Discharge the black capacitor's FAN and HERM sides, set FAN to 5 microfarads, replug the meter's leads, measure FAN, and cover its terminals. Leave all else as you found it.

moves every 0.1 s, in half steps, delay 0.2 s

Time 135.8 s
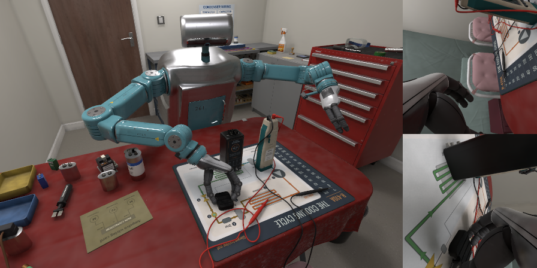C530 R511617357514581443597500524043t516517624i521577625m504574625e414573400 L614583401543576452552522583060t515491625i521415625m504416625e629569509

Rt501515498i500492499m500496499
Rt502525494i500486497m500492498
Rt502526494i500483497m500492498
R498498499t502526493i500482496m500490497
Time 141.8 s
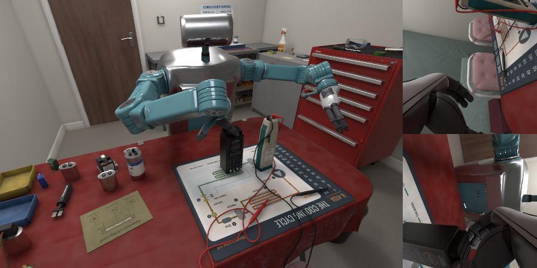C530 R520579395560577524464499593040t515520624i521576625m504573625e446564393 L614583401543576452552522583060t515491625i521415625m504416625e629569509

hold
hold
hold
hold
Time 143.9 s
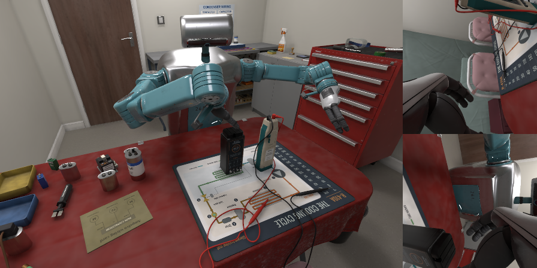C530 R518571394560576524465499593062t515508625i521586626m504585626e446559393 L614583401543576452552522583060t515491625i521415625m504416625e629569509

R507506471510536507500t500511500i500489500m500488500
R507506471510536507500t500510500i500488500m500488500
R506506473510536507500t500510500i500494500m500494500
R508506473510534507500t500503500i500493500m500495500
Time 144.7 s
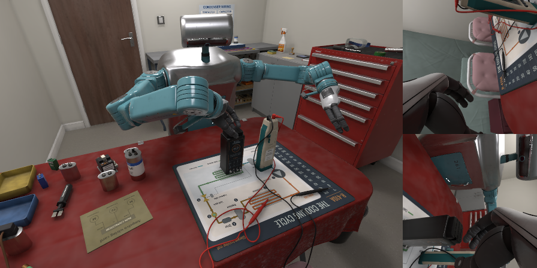C530 R521573381558581505517482597025t515526625i521566626m504566626e440561393 L614583401543576452552522583060t515491625i521415625m504416625e629569509

R508504473510536507500m500501500
R509506471510534507500i500503501
R509508471510534507500
R508508473510536507500
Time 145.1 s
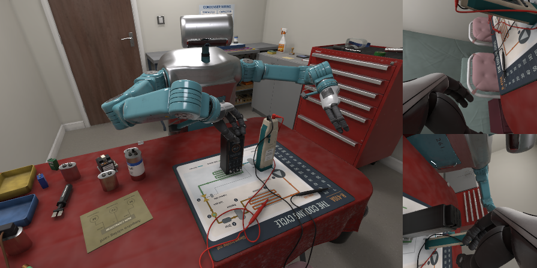C530 R522574375554584497540477589019t515530624i521564625m504564625e437560393 L614583401543576452552522583060t515491625i521415625m504416625e629569509

R508508473510536507500
R508508473510536507500e487490502
R509510476510534507500
R509510478508534507500
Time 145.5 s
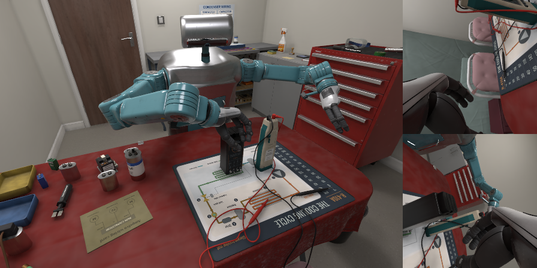C530 R524576368546588491566473570022t515528625i521565626m504565625e434559393 L614583401543576452552522583060t515491625i521415625m504416625e629569509

R509512478510536509500
R509514478510536509500
R508514480510534507500
R509516478508534507500
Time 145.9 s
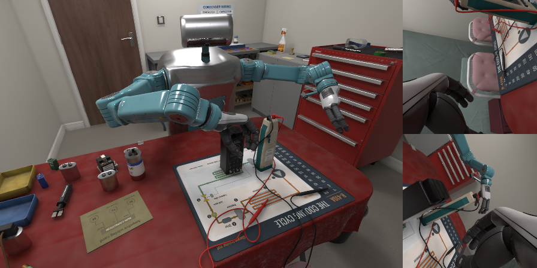C530 R525579363539591487581473552022t515528625i521565626m504565625e433558394 L614583401543576452552522583060t515491625i521415625m504416625e629569509

R509520476508536507500
R511524478510536507500e502486501
R513528479510536507500
R513528479510536507500
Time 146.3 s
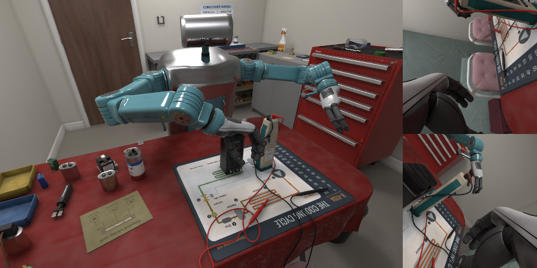C530 R527583358528595485594475523022t515528625i521565626m504565625e433556394 L614583401543576452552522583060t515491625i521415625m504416625e629569509

R512532481510534507500
R512534483510534507500
R513536483510536507500
R513536485510536509500
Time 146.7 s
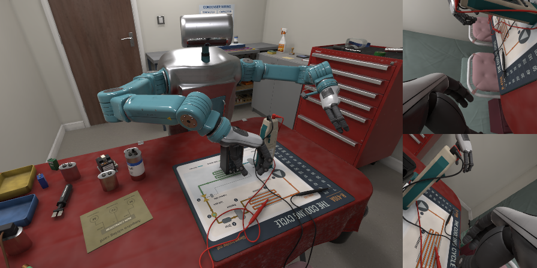C530 R529590353519597487598480496022t515528625i521565626m504565625e435555393 L614583401543576452552522583060t515491625i521415625m504416625e629569509

R512538487510536509500e523484501
R512538487508536507500e525486499
R513540485508534507500e529492500
R511540485510534507500
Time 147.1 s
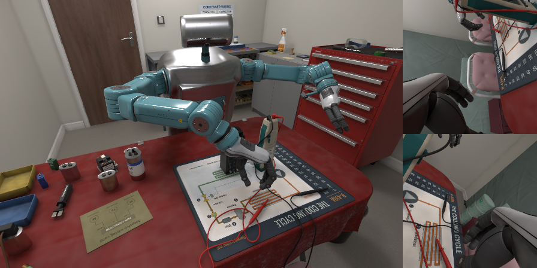C530 R532598350510599490594488468022t515528625i521565626m504565625e441552393 L614583401543576452552522583060t515491625i521415625m504416625e629569509

R512538487510536507500
R512540487510536507500
R510538486510534507500
R507524492505520506500
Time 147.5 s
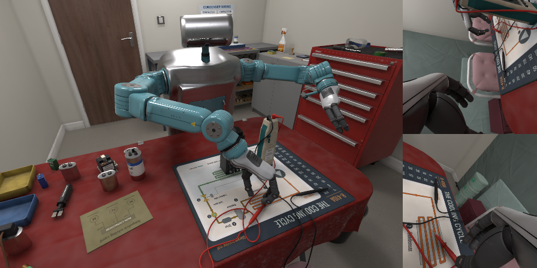C530 R534606348504600496585495447022t515528625i521565626m504565625e446552393 L614583401543576452552522583060t515491625i521415625m504416625e629569509

R502506499501506502500
hold
hold
R502520499
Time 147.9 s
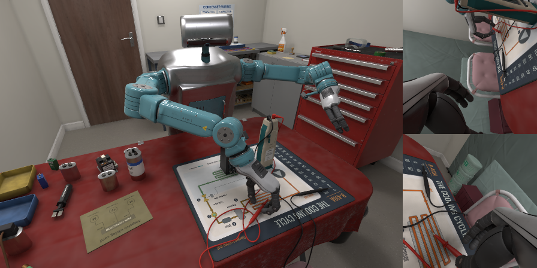C530 R535611346499600500576501434022t515528625i521565626m504565625e452553393 L614583401543576452552522583060t515491625i521415625m504416625e629569509

R502536499
R502534499
R501518498
R500510500
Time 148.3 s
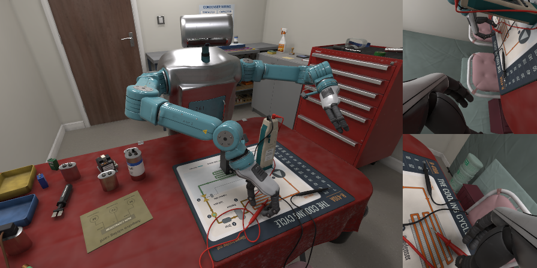C530 R535616346499600500576501435022t515528625i521565626m504565625e453556393 L614583401543576452552522583060t515491625i521415625m504416625e629569509

R500508500
R500506500
hold
Ri500501500
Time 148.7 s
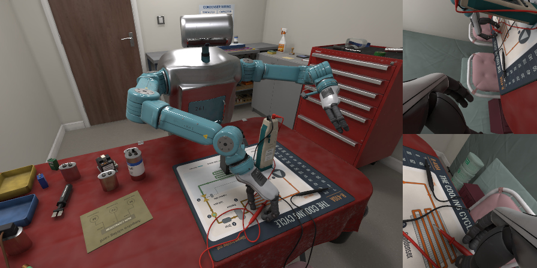C530 R535617346500600500576500435022t515528625i521565625m504565625e453556393 L614583401543576452552522583060t515491625i521415625m504416625e629569509

hold
Rt500504500i500497500m500498500
Rt500506500i500495500m500495500
hold
Rt500507499i500495500m500495500
Rt500508499i500495500m500495500
Ri500495500m500495500
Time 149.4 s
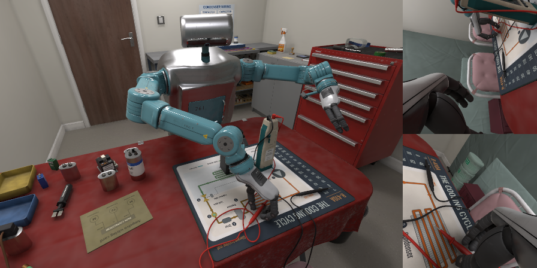C530 R535617346499600500576501435016t515530625i521561625m504561625e453556393 L614583401543576452552522583060t515491625i521415625m504416625e629569509

Ri500494500m500495500
Rt501502500i500498500m500499500
Rt501507498i500496498m500499499
Rt501512496i499494497m501498498
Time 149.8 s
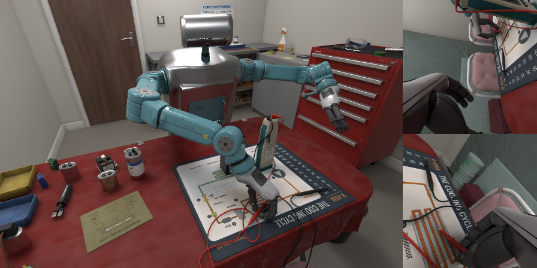C530 R536617346500600500576500435007t515534625i521557626m504557626e453556393 L614583401543576452552522583060t515491625i521415625m504416625e629569509

Rt502514495i499492496m501496498
R501496498500502500500
R502488494500504500500t502514496i500491497m500495498e506486502
R510486480500512500500t501513496
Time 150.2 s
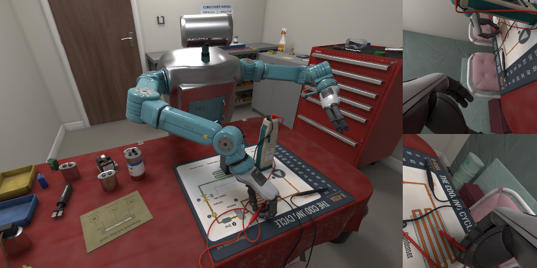C530 R535617346500600500576500435006t515535624i521556625m504557625e453556393 L614583401543576452552522583060t515491625i521415625m504416625e629569509

R517492470500520500500
R518502468500520500500
R514506473498516499500
R507512483
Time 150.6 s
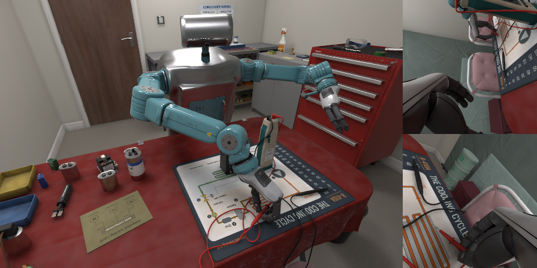C530 R537615342500600501570501428005t515536624i522556625m504557625e458555394 L614583401543576452552522583060t515491625i521415625m504416625e629569509

R502514494
R502510501
hold
hold
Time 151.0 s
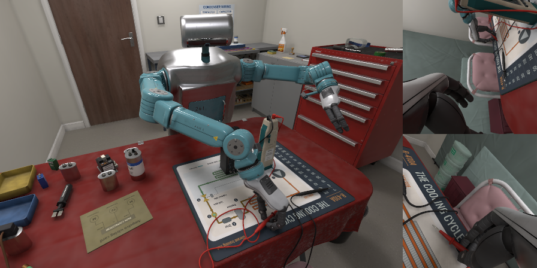C530 R539617338500600500565500424005t515536624i522556625m504557625e463557395 L614583401543576452552522583060t515491625i521415625m504416625e629569509

hold
Rt501507498i499496498m500497499
Rt501500500i500499500m500499500
R500504500t500499500i500501500m500501500
Rt500498500i500502500m500502500
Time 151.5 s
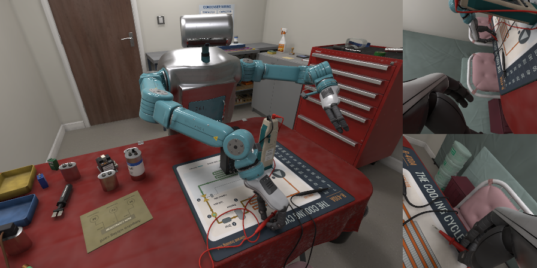C530 R539617338500600500565500424006t514536624i521556625m504557625e463557395 L614583401543576452552522583060t515491625i521415625m504416625e629569509

Rt500498500i500503500m500503500
Rt500497500i500503500m500503500
Rt500491500i500510500m500507500
Rt501490500i500511500m500507500
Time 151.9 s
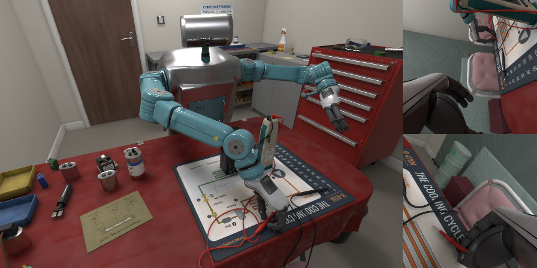C530 R539617338500600500565500424009t514534624i521558625m504559626e463557395 L614583401543576452552522583060t515491625i521415625m504416625e629569509

Rt501490500i500511500
Rt501493500
Ri499504500
Rt500500501
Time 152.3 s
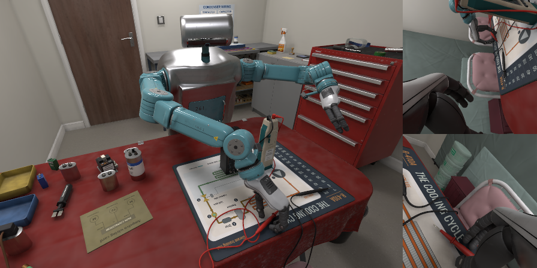C530 R539617338500600500565500424027t515525624i521568625m504566625e463557395 L614583401543576452552522583060t515491625i521415625m504416625e629569509

R500496500t500504500i500499500m500499500
R500482500t500510498i500495499m500498499
R500470500t501514497i500492499m500496499
R500464500i500493499m500497499
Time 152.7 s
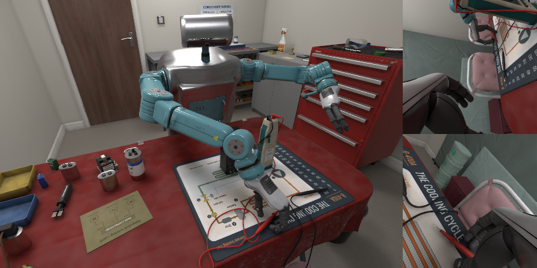C530 R539617338500600500565500424029t515524624i521571625m504566625e463557395 L614583401543576452552522583060t515491625i521415625m504416625e629569509

R500466500t500494502i500503501m500502501
R500466500t499492502i500503501
R500472500t499492502
hold
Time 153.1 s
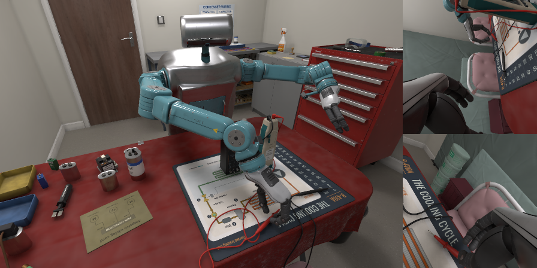C530 R539609338500600500565500424017t516532623i521565625m504564625e462553395 L614583401543576452552522583060t515491625i521415625m504416625e629569509

R500498500
hold
hold
R491458502t500494500i500505500m500506500e491472502
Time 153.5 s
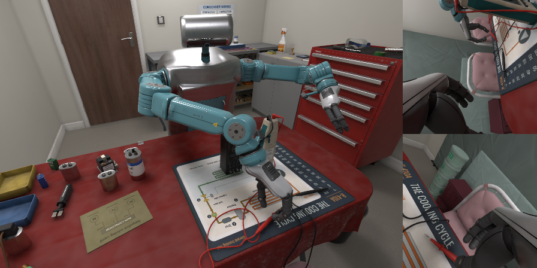C530 R539607338500600500565500424024t515527624i521567625m504566625e462553395 L614583401543576452552522583060t515491625i521415625m504416625e629569509

R480420502496502499500t500489500i500511500m500512500e474450503
R461416505485502493500t500484500i500516500m500516500e435444499
R443436510476502491500t500482500i500517500m500517500
R428444512471502487500t500482500i500518500m500518500
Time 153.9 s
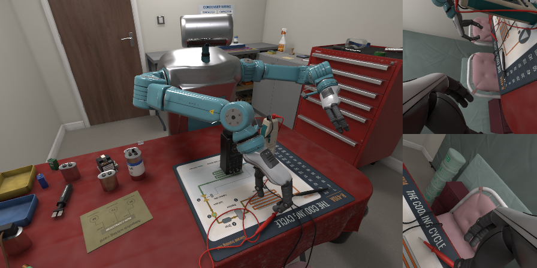C530 R535594339502600495564495423044t515518624i521577625m504577626e455544395 L614583401543576452552522583060t515491625i521415625m504416625e629569509

R423442514469502484500t500487500
R422442516471502485500
R422444516471502487500
R423444514471504487500
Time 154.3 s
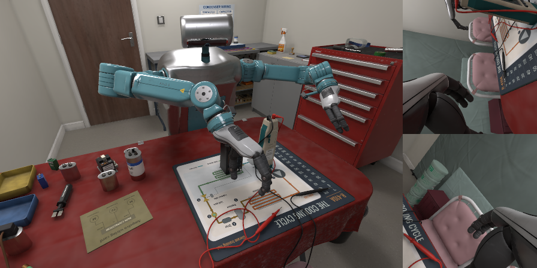C530 R519581341512595472561471426079t515500624i521594625m504594626e430538398 L614583401543576452552522583060t515491625i521415625m504416625e629569509

R427448513472502487500
R456468508483502493500e446504521
R485490502
R500500500500500500500
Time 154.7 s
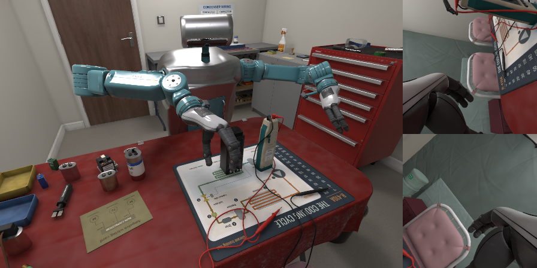C530 R505571343519587454556452432080t515499624i521594625m504594626e413539404 L614583401543576452552522583060t515491625i521415625m504416625e629569509

hold
hold
hold
hold
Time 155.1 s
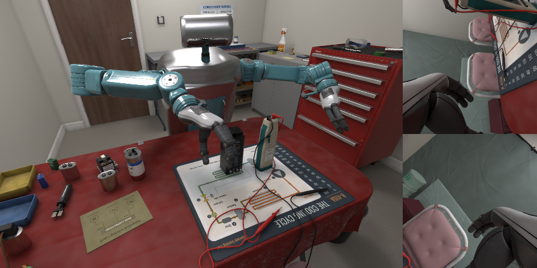C530 R505570343519587454556452433080t515499624i521594625m504594626e412539404 L614583401543576452552522583060t515491625i521415625m504416625e629569509

hold
hold
hold
hold
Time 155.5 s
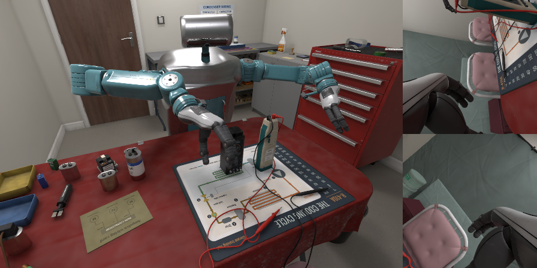C530 R505571343519587454556452432080t515499624i521594625m504594626e412539404 L614583401543576452552522583060t515491625i521415625m504416625e629569509

hold
hold
hold
hold
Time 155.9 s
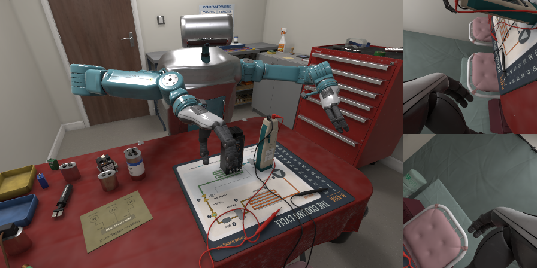C530 R505571343519587454556452432080t515499624i521594625m504594626e412539404 L614583401543576452552522583060t515491625i521415625m504416625e629569509

done
